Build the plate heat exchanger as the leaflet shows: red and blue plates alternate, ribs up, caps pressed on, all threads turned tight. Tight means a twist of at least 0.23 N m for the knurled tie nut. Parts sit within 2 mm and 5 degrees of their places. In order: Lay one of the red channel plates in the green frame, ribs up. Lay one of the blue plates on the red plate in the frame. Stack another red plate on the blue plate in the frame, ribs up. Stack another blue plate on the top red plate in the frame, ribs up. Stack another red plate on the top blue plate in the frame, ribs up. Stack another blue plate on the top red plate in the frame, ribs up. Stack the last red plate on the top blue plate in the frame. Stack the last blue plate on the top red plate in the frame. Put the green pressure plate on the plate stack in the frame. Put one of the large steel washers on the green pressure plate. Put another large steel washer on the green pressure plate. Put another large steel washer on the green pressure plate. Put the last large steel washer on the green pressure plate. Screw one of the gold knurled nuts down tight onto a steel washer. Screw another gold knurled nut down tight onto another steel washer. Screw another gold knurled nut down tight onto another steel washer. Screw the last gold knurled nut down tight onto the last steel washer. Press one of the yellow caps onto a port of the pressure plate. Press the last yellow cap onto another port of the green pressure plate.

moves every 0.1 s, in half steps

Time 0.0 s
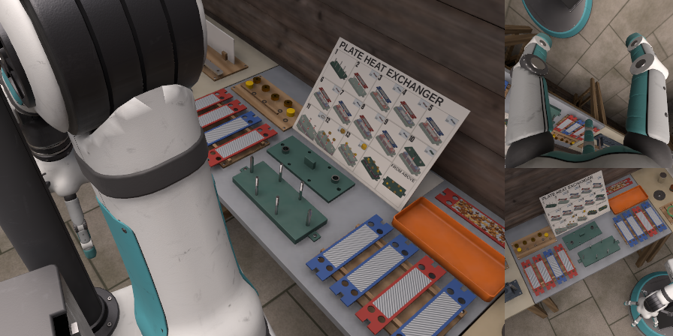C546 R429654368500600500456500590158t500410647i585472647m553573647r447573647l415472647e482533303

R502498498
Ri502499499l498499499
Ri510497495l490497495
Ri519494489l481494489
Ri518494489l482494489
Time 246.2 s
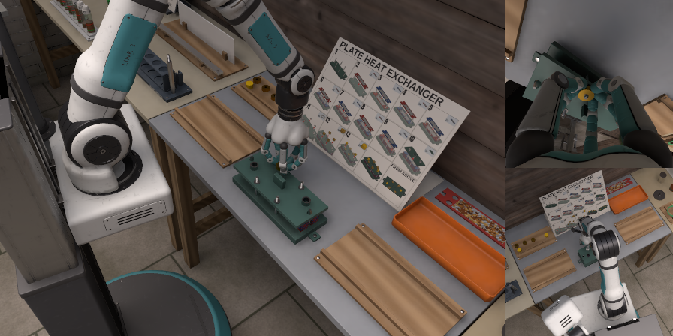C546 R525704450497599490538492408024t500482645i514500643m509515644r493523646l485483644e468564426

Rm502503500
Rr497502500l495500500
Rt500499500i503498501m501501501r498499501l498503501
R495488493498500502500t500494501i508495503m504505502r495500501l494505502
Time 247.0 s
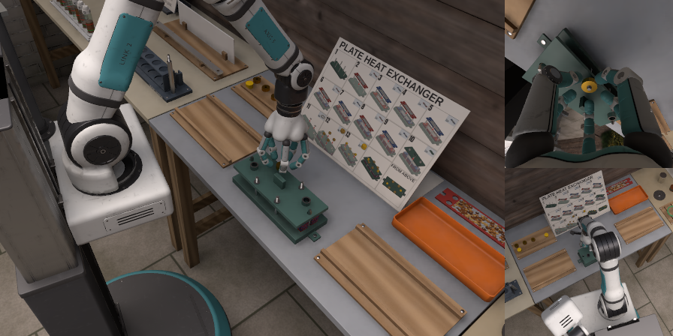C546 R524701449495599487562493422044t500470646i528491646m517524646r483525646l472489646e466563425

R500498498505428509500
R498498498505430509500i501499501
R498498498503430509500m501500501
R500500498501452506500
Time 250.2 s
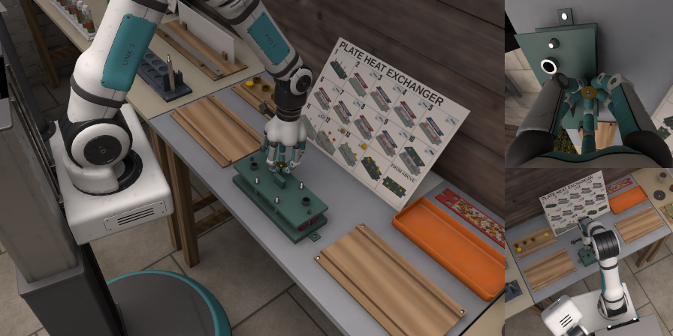C546 R524704449496599488593500463021t500482646i518495647m512515647r489515646l482494647e468564426

R498498498498526498500t500516491i477506485m483480484r514481485l523508485
R498498498499528496500t500518489i474508482m480478481r515478482l526508482
R498496498499528496500t500520488i472510480m478477479r515475480l528507480
R500496498498528498500t500521487i471512478m476477477r514474479l529507479
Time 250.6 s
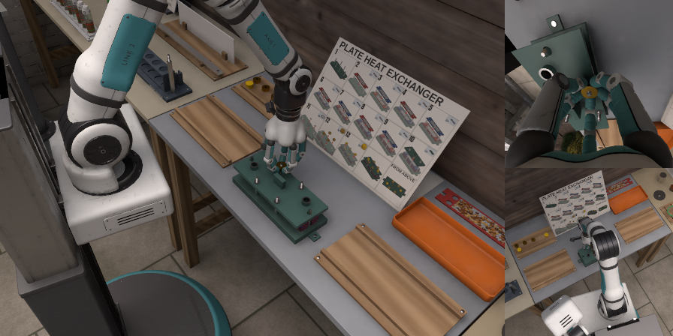C546 R524704449496599488584497446021t500482646i517492647m515513647r493516646l483496646e468564426

R500496498498528498500m474478478l529505480
R500496498499528496500i472514479m473480478r512473480l529503481
R500496498499528496500i472515479m471481478r510472480l529502481
R500496498499528496500i473516479r509471480l529500481
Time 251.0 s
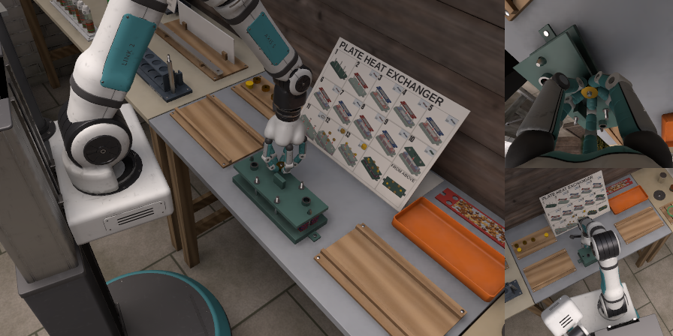C546 R524704449496599488571494430021t500482646i516491646m516511647r495518646l483498646e468564426

R500496498498522498500i475518479m470482477r508470479l530498480
R499496496498514500500i477519480r508469479l532497479
R499496496498510500500i478521480m470482477r507469479l532495479
R498496498500510498500i478522480m473481478r506468479l532495479
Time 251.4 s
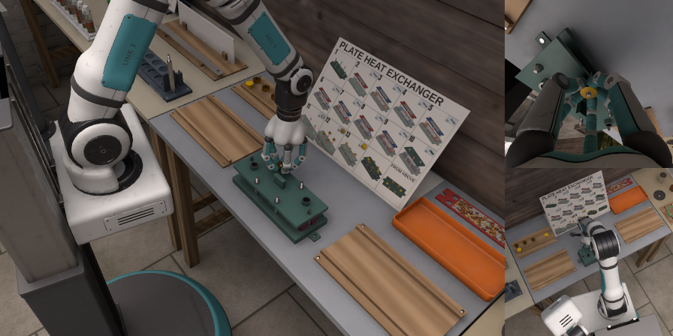C546 R524704449495599488562493422020t500482646i514489645m511513646r495517646l482499646e468564426

R496496497500510498500t501521487i479523480r505468479l533494479
R497496495498514498500
R499496496498520498500t501521487i479525480r504467479l533494479
R498496498498524498500t501521486i480526480m474481479r503466479l533494478
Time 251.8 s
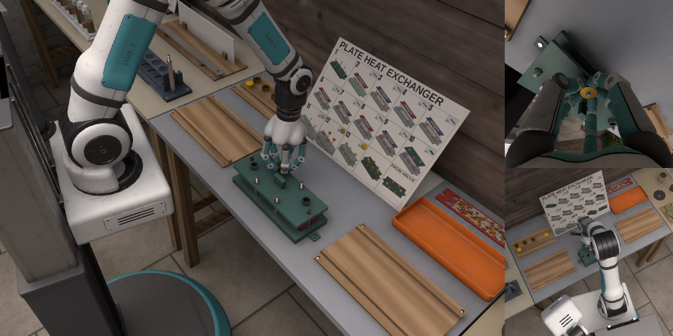C546 R524704449496599488555492417020t500482646i514490645m511513646r495518646l482497646e468564426

R497496495498522498500
R498498498500498500500t501521487i481528480r501464478l534492478
hold
hold
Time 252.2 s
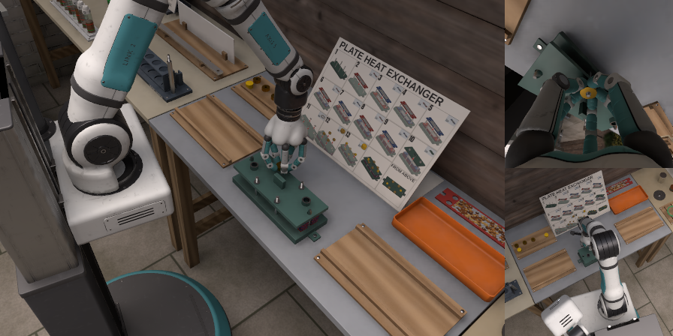C546 R524704449496599488554492416019t500483646i514490645m511513646r495518646l482496647e468564426

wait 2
Rt501518489i480521483m478483483r505468480l531500480
Rt500508496i491508494m491492494r502486493l513500493
Rt500499500i500501500m499500500r499500500l500500501
Ri501500500m500501500r499500500l500499500
Rt500499500i501501500r499500500l500499500
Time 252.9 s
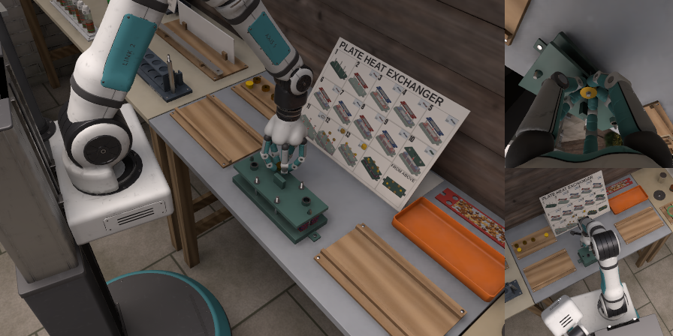C546 R524704449496599488553492416023t500481646i515489646m513514647r495520646l480496648e468564426

Ri501501499m499501499l500499499
Rt500498499i502501499m500502499r498501499l498498499
Rt500494500i507501500m502506499r494503500l495497499
Rt500493500i508502501m502507500r492503500l495496500
Rt500496501i508503501m502505500r491501501l497498500
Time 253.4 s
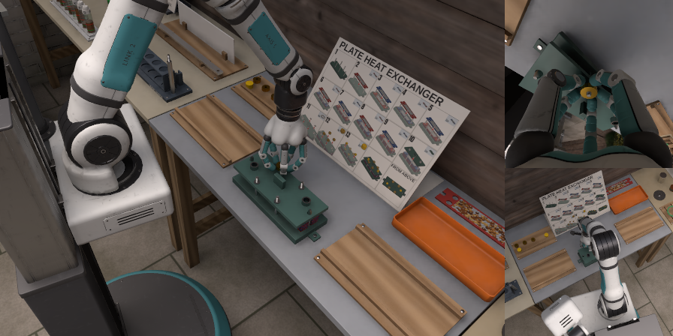C546 R524704449496599488552492415032t500475646i520490645m514519646r491522646l476493646e468564426

Ri504502501m501502500r495499500
Rr497499501
Rm500499500r498499500
Rr498499501
Rr497498500
hold
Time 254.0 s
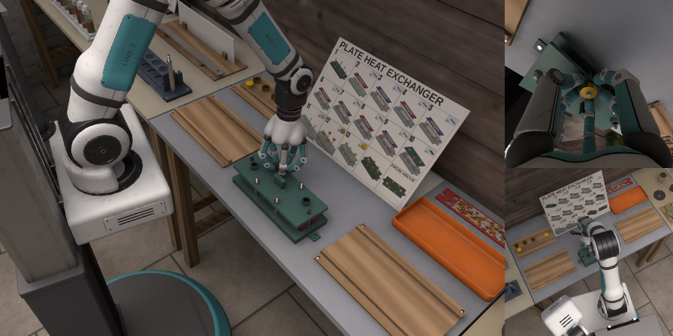C546 R524704449496599488552492415035t500474647i525491646m515520646r486521646l475492647e468564426

R500488500i500501500
R499474506502498500500r497499501
R499464530502490498500r499500501
R498462559502482498500t500499500m500501500r500502500
